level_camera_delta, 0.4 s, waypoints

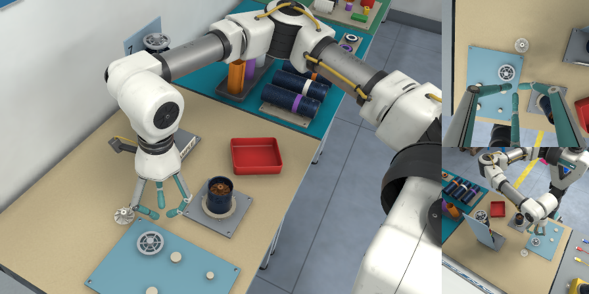R -84 676 457, 0 100 0, 74 0 68, 17, tips 0 -16 199, 13 7 199, -12 7 199. Camera 785, 4 72 69, 100 -6 0

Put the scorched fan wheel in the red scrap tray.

R586478562500500499497t500500501i500500501m500500501
